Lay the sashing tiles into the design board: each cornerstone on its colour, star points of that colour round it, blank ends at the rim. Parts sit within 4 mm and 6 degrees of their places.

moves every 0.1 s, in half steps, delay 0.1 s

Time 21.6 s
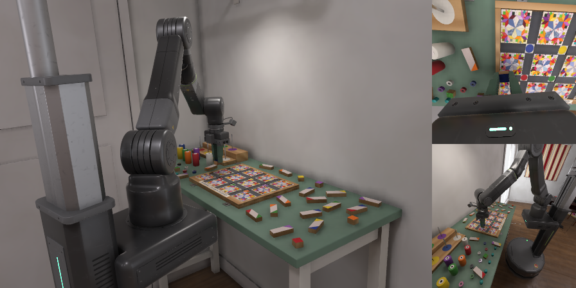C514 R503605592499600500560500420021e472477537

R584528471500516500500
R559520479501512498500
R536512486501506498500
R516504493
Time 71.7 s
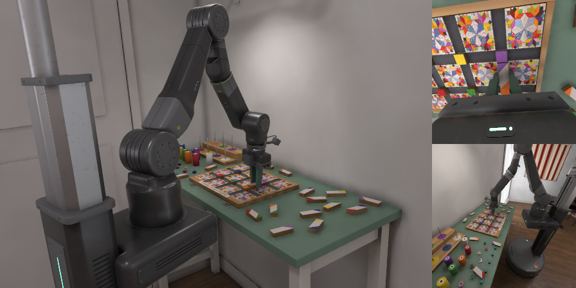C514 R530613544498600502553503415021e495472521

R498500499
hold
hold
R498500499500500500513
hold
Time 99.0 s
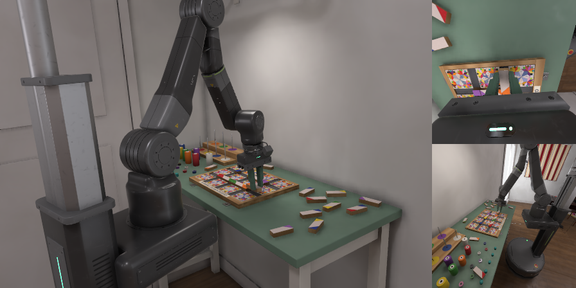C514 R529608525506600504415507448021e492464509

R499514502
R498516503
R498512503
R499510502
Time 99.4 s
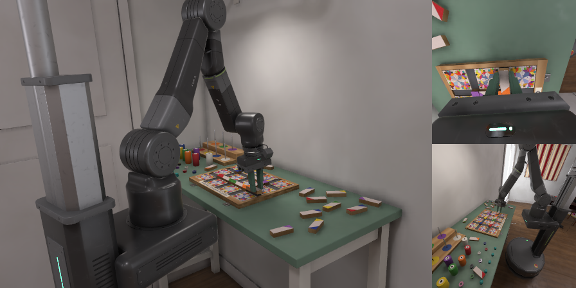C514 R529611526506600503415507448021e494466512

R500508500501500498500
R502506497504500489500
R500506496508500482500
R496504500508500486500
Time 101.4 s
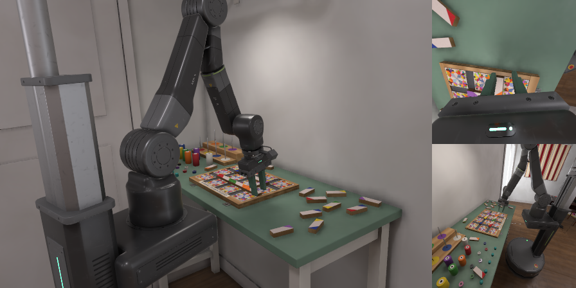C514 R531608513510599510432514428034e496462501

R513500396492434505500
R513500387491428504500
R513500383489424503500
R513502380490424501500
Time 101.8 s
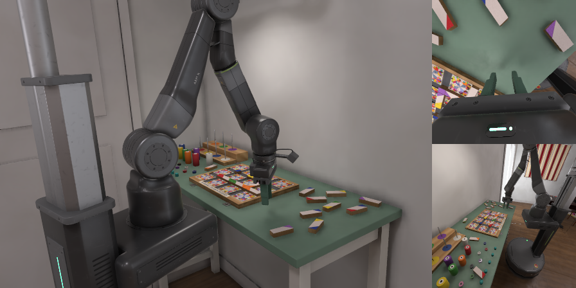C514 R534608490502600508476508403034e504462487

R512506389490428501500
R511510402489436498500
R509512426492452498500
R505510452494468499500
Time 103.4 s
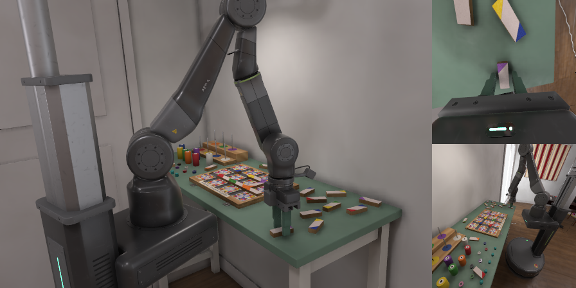C514 R538617463500600500536500407034e518469476

hold
hold
hold
R497498501500498500500
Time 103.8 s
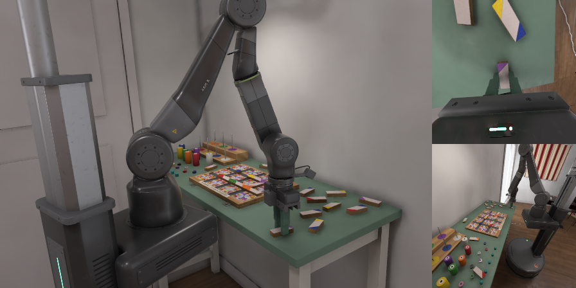C514 R538617463500600500536500407021e518468476

R498488511498492499500
R501476526498482499500
R504466553498466499500
R508462577499452497500
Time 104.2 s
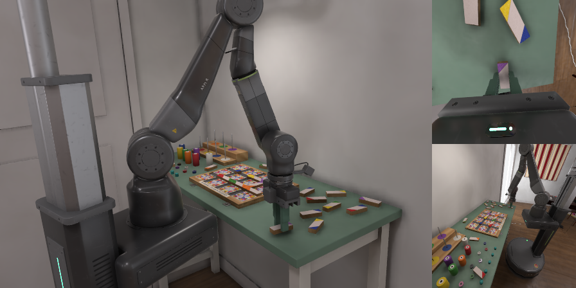C514 R538613467500600499545499411021e513465480

R511472599498436496500
R512488614498426496500
R512496621498422496500
R512498621499420497500
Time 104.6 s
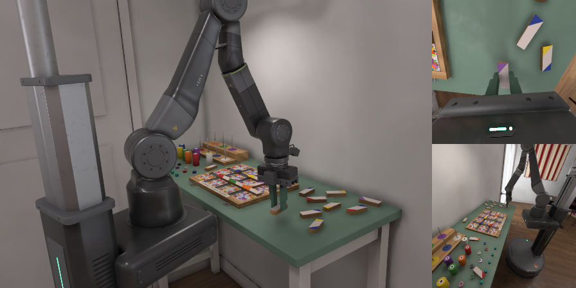C514 R541609493504600497586496449021e505464494

R512500621500420496500
R515500620500422496500
R515500620500422496500
R513498617500422496500
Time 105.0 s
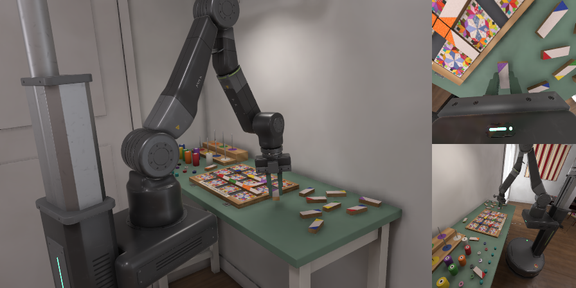C514 R543609516507600499600493499021e501467507

R511498604503430495500
R508498586504442498500
R505500559503460499500
R505500535501476498500
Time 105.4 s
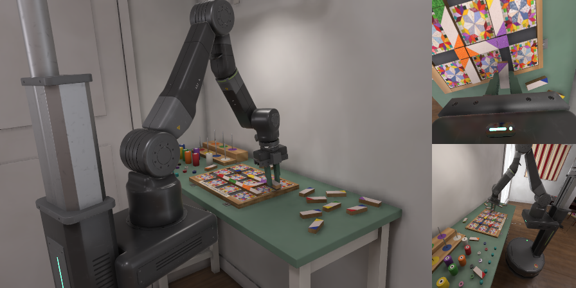C514 R545609537508600504588491546021e499470514

R503498515501490498500
R500498504
hold
hold
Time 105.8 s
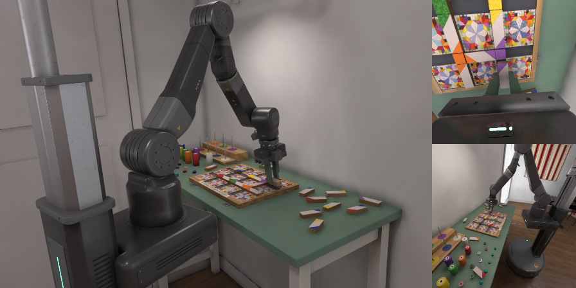C514 R546609540509599505585490552021e499471515

hold
hold
R499500497
hold
R499498497
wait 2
R497508501
R497514501
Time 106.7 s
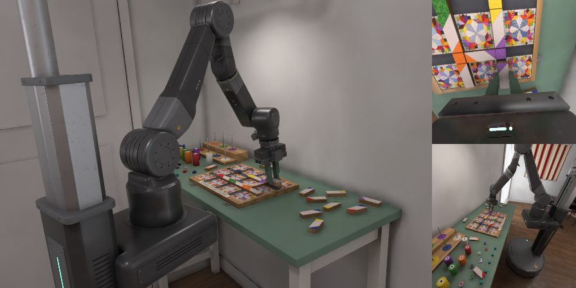C514 R546609540509599505585490552021e499471515

R495516501
R495512501
R496510500
R498508496499500502500
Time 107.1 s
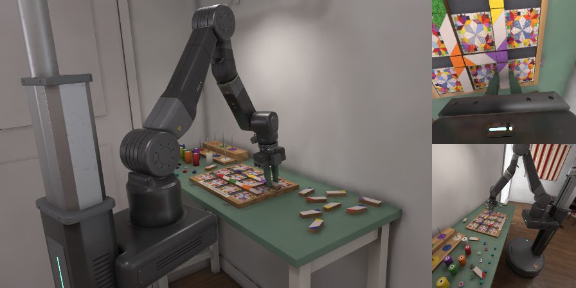C514 R545613541509599505585490552021e500473517

R499506497494500510500
R501506498490500517500
R500504500493500512500
hold
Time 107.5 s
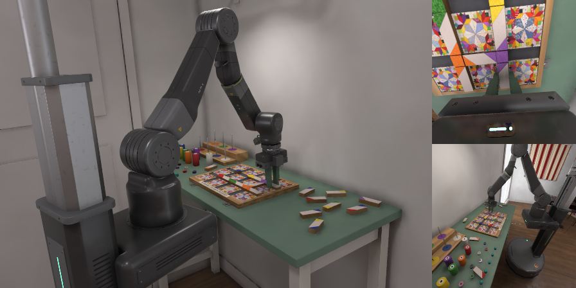C514 R545614540500600500585500552021e503475519

R498502499500500500500
hold
R498502499500500500513
hold
hold
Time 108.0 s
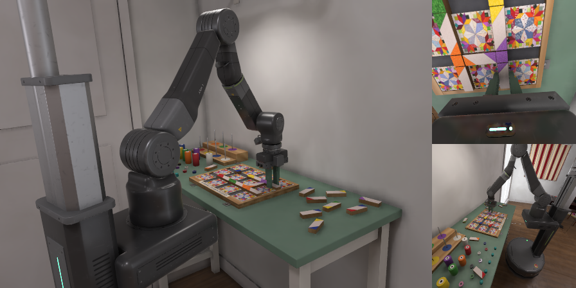C514 R545614540500600500585500552021e503475519

hold
hold
hold
R498496499
R502486497500498500500
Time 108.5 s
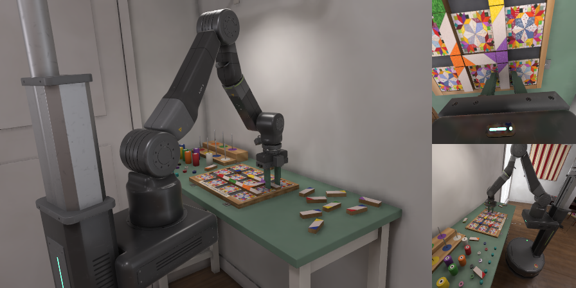C514 R545614540500600500585500552034e503475519

R507476492500494500500
R518472481500482500500
R534474466500470500500
R552484447500452500500
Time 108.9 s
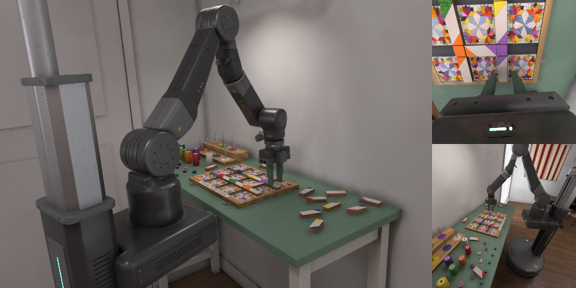C514 R551608535500600500575500566034e504473514

R568494431500438500500
R578500423500430500500
R581504422500428500500
R571508430501434498500
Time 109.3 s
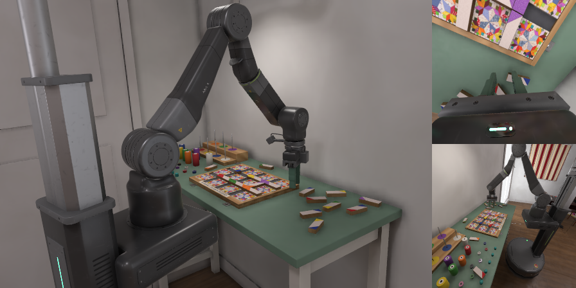C514 R566609521499600500539500592034e514475505

R558512441500444500500
R540510459498460499500
R524506475499476497500
R509502489
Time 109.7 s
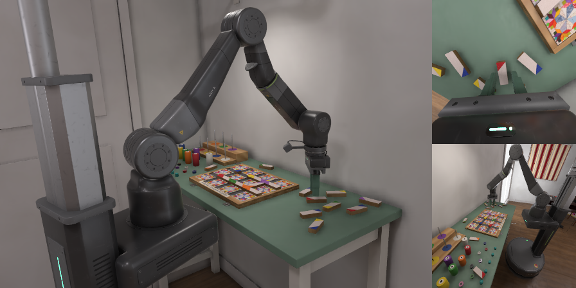C514 R576611512500600500508500600034e521478501

R502498497500498500500
hold
R497498501
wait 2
R496498502
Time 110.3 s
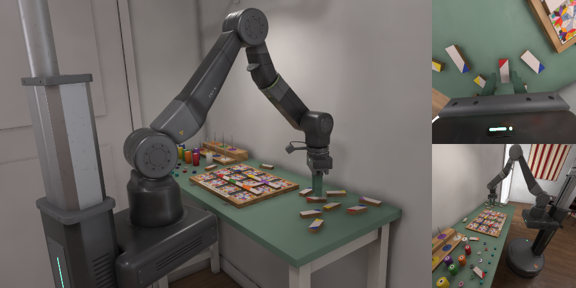C514 R577611512500600500507500600034e521479500

hold
hold
R497498501
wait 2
R498518499
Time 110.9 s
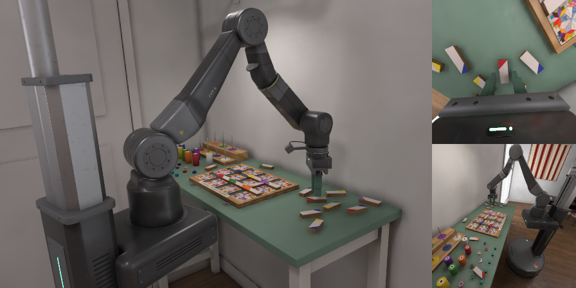C514 R576611512500600500507500600034e521479501

R498534499
R498528499
R498512499500498500466
hold
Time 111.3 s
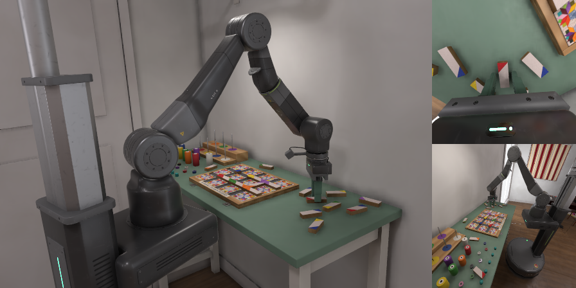C514 R576616512499600500507500600034e524482502

hold
hold
hold
hold
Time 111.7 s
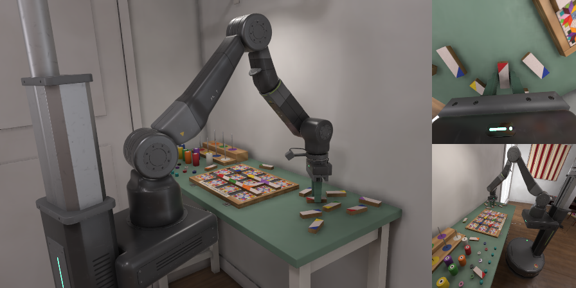C514 R576617512499600500506500600021e524482502

R495496501501502498500
R487486506501510498500
R475474515498518499500
R455460529497536501500
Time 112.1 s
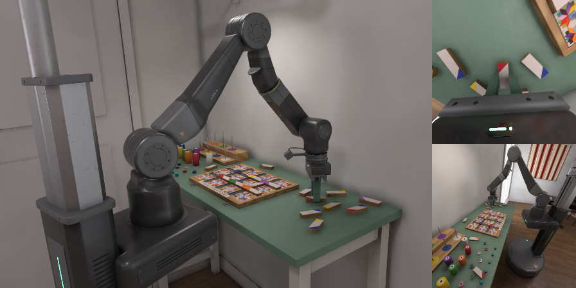C514 R575615513500600500511500599021e521479503

R434452545497554501500
R415460557497568501500
R401476565498578503500
R397490569498584503500
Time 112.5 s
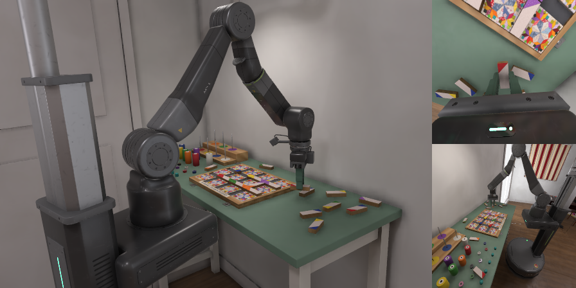C514 R560607523499600498552502586021e508472507

R397496569498586503500
R397500569498586503500
R397500569500586504500
R397500569501586505500
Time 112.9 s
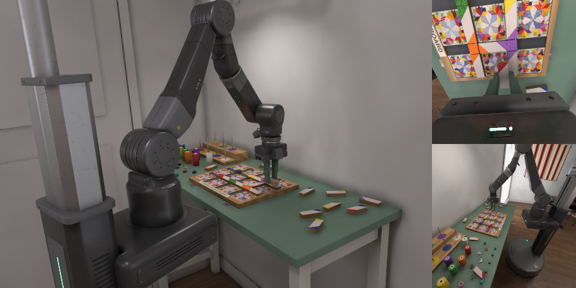C514 R537606538496600498592504538021e495469515

R397500569501586505500
R396500571501586505500
R397498572502586504500
R397500569502586504500
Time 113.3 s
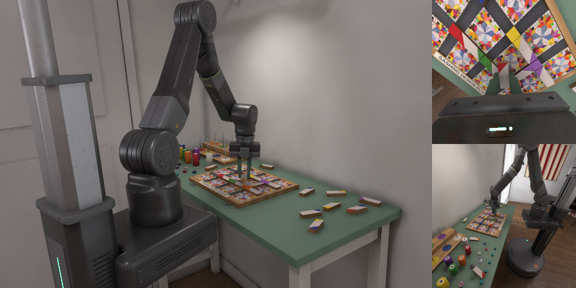C514 R514606553493600502597507475021e482467521

R400502567502584504500
R411506561502576504500
R426510551502564504500
R449510535503546502500
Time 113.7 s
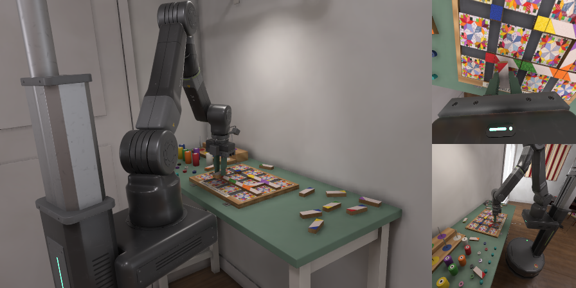C514 R494607566494600506566509426021e470468527

R469506521503528502500
R486502508
hold
R501500498500500500500
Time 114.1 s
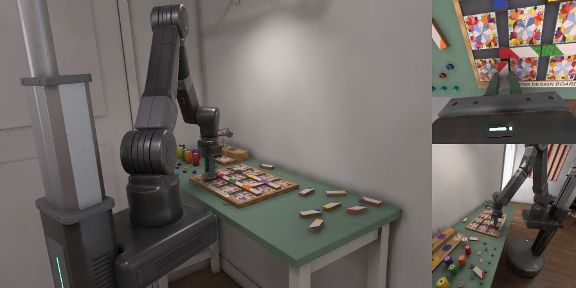C514 R488609570494599509552511415021e467468528

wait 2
R499498497
hold
R500498496
R503498495
hold
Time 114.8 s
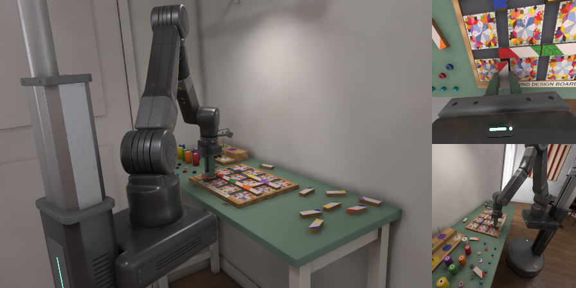C514 R488609570494599509552510415021e467468528

hold
hold
R501506498
R501514498
R503516499
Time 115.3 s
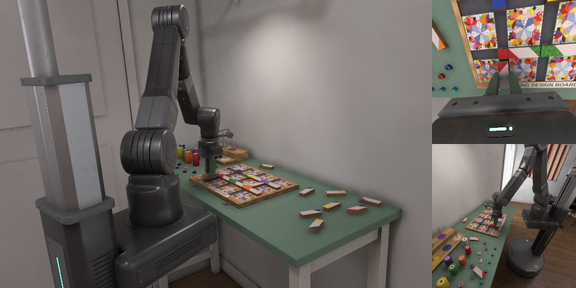C514 R488610570494599508552510415021e468469529

R503512499
R504508498
R502508497499500497500
R499508497490500494500
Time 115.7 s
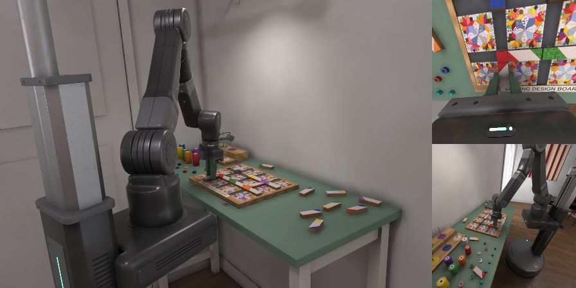C514 R489613570495600508552510415021e468471531

R497506498483500490500
R498502499488500493500
R498502499497500498500
hold
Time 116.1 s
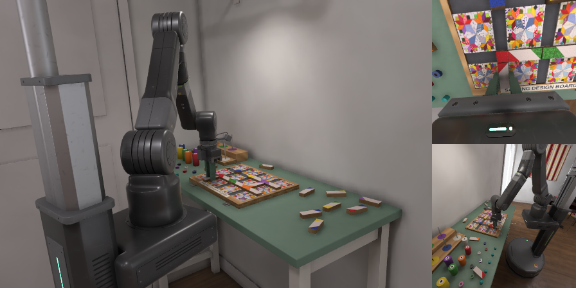C514 R489614570500600500552500415021e466473534

hold
R499500497500500500513
hold
hold
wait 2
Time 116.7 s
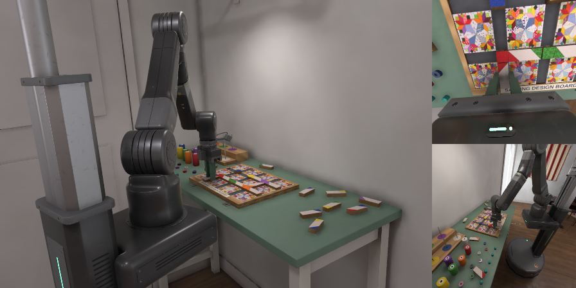C514 R489614570500600500552500415034e466473534

hold
R500492500
R501482503
R500474516500498500500
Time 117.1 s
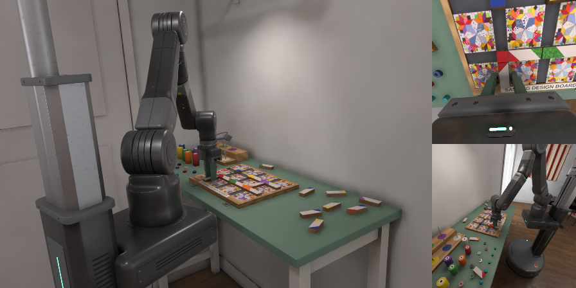C514 R489612570500600500552500415034e466472533

R498472536500494500500
R496478562500488500500
R495490588500484500500
R496498605500482500500
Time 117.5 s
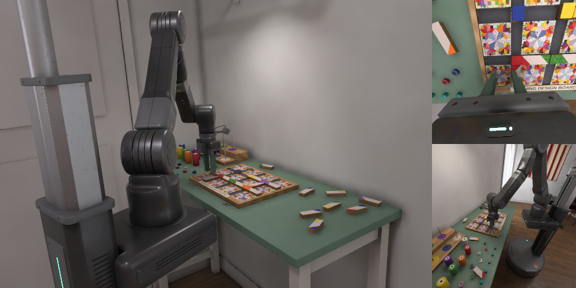C514 R488608584500600500559500419034e464474535

R496502614500482500500
R494506608502482501500
R495510595502484501500
R498510571503488499500
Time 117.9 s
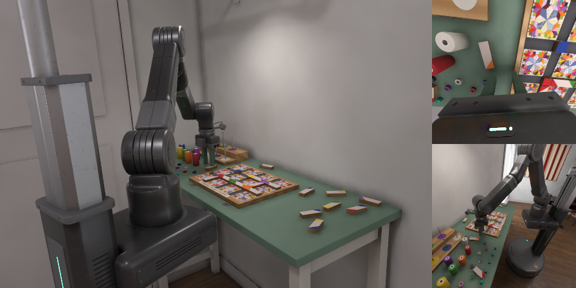C514 R486610607500600499569500428034e463485546

R499508546503492499500
R500504523
R500500507500498500500
hold
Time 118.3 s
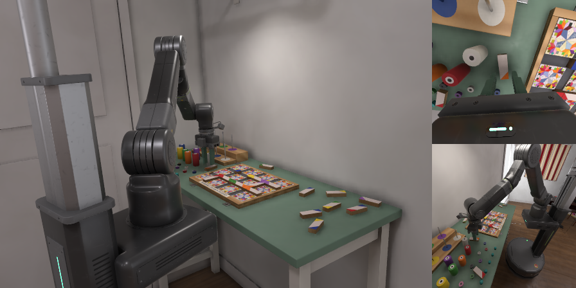C514 R486611614500600500572500430034e463489550

R499498497
hold
R499508497
R499528497
R499532497
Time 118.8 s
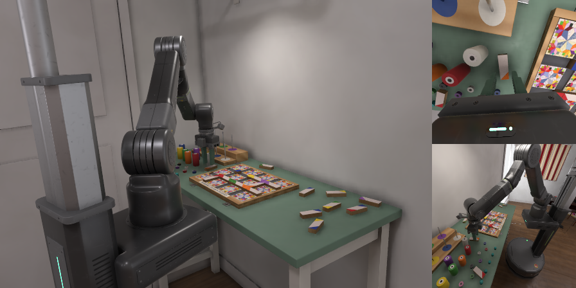C514 R486613614500600500572500431034e463491551

R501520498
R501504498500500500466
hold
hold
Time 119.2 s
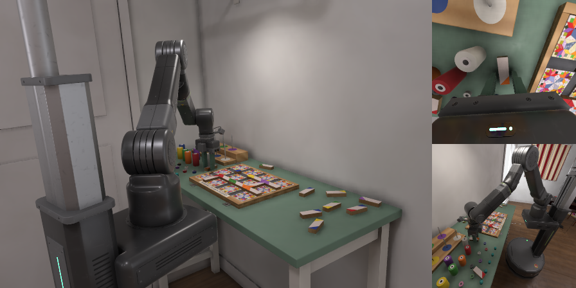C514 R486617614500600499572500431034e463493552

hold
hold
hold
R502492492502496501500
R505482484502486501500
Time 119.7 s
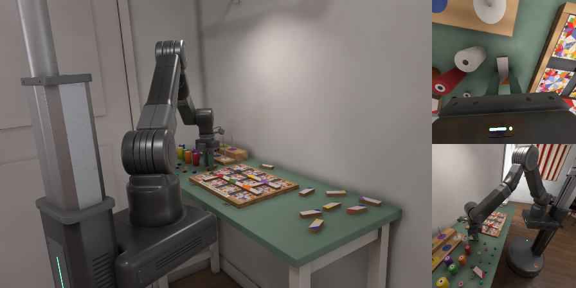C514 R486616613500600500573500431021e463492552

R509466468502470501500
R515452446502450501500
R524452428501430503500
R527468414501414503500
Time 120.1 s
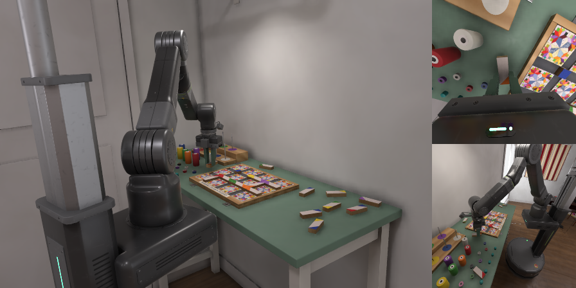C514 R490608603498600501592502461021e465482544

R529486408499406502500
R531494404499402502500
R531498404498402503500
R531498404498402503500
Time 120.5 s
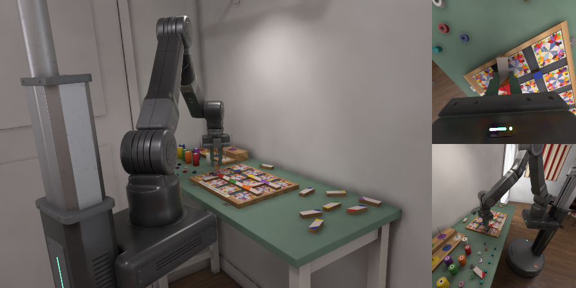C514 R497606583496600499595504532021e470474535

R531498404498402503500
R531498404499400502500
R530498402497400501500
R529498403496402500500
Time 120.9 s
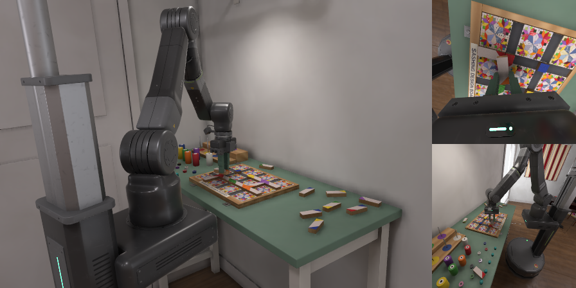C514 R505606560497600494540507591021e475469527

R531500404496402500500
R531502404496402500500
R527502411496410500500
R522508423496420500500
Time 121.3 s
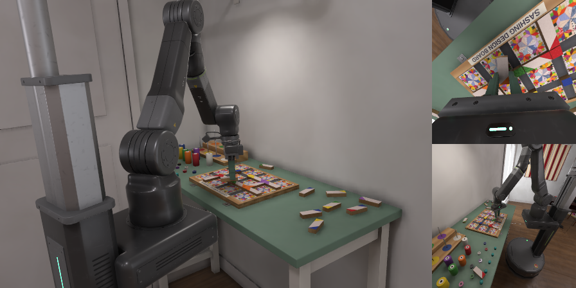C514 R511607541502600491473510596021e479466520

R518510441498438499500
R513508461498460499500
R506504478498478499500
hold
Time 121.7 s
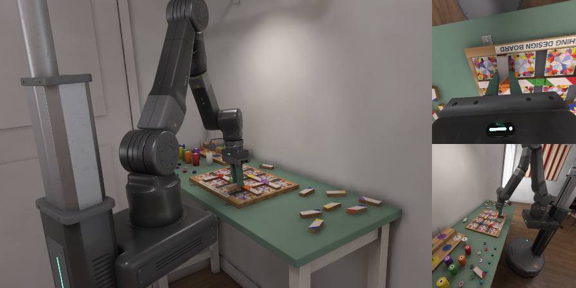C514 R514609534505599491449511585021e482465518

hold
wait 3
R500500500
hold
hold
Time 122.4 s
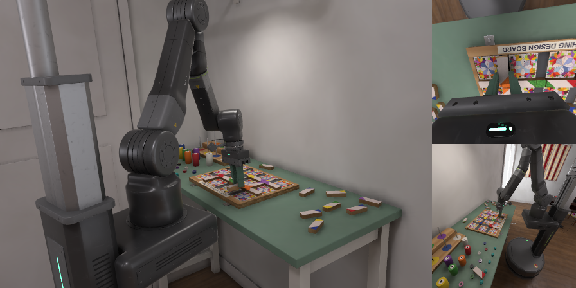C514 R514609534505599491448511585021e482465518

hold
R498506499
R500514500503498499500
R502516501
R502512501
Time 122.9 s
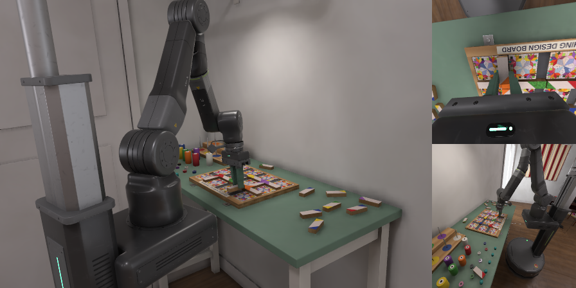C514 R514611534506599492447510585021e483467520

R501508503
R499506502
R498508499509500505500
R498508496517500510500
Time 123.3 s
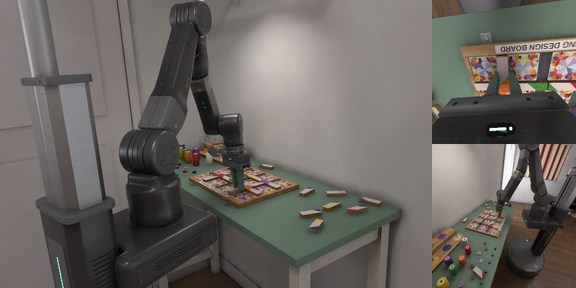C514 R514613535505600492447509585021e484468521

R499504497514500508500
hold
hold
hold
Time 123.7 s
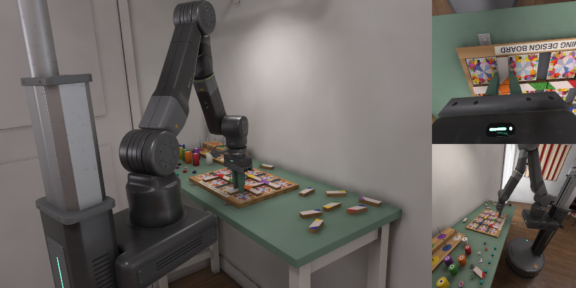C514 R514614534500600500447500585021e486468520

R498500499500500500513
hold
hold
hold
